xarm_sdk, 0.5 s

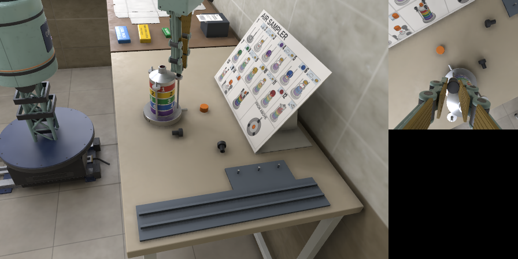R 599 -588 190, 0 0 -100, -58 -81 0, 25. Base. Camera 430 -1359 632, 22 72 -66, 97 -23 7
arm.set_servo_cartesian([599.1, -588.2, 190.3, -179.8, 0.2, -35.5])
arm.set_gripper_position(120)
base.move(0.0, 0.0, 0.0)

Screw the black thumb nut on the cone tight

arm.set_gripper_position(192)
base.move(-0.1, -0.1, 0.0)
